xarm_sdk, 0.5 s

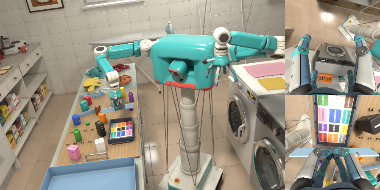R 407 -312 165, 1 0 -100, -10 -99 0, 2, tips 0 -8 122, 8 0 123, 0 8 123, -7 0 123. L 327 322 422, 0 0 -100, 0 -100 0, 126, tips 0 73 123, 73 0 123, 0 -73 123, -73 0 123. Base. Camera 1483 643 996, -72 -50 -47, -51 85 -12
right.set_servo_cartesian([407.0, -312.2, 164.6, -179.7, -0.3, -6.0])
right.set_gripper_position(13)
right.move_thumb(0.0, -7.8, 121.8)
right.move_index(8.4, 0.0, 122.6)
right.move_middle(0.0, 7.6, 122.7)
right.move_ring(-7.3, 0.0, 122.5)
left.set_servo_cartesian([327.5, 322.2, 422.3, -180.0, 0.1, 0.0])
left.set_gripper_position(850)
left.move_thumb(0.0, 72.7, 123.1)
left.move_index(72.8, 0.0, 123.1)
left.move_middle(0.0, -72.8, 123.1)
left.move_ring(-72.8, 0.0, 123.1)
base.move(0.0, 0.0, 0.0)

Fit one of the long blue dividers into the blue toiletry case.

right.set_servo_cartesian([426.7, -282.0, 163.2, -180.2, -0.7, 38.4])
right.set_gripper_position(0)
right.move_thumb(0.0, 17.2, 102.7)
right.move_index(-27.6, 0.0, 86.6)
right.move_middle(0.0, -28.3, 86.9)
right.move_ring(28.4, 0.0, 86.8)
left.set_servo_cartesian([327.4, 322.2, 422.5, -180.0, 0.0, 0.0])
